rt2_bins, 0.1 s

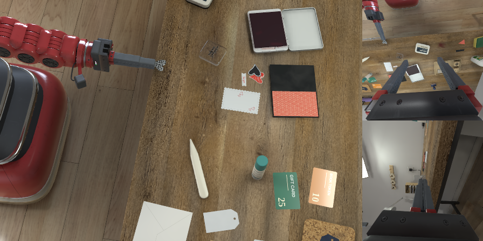R 613 -27 775, 100 1 -5, -5 0 -100, 0. L 676 225 1051, 0 0 -100, 0 100 0, 80. Camera 791 -728 2037, -6 41 -91, 99 15 0

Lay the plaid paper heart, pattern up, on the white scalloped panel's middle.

0 139 124 133 127 142 128 255 128 128 128 128 128 128 0
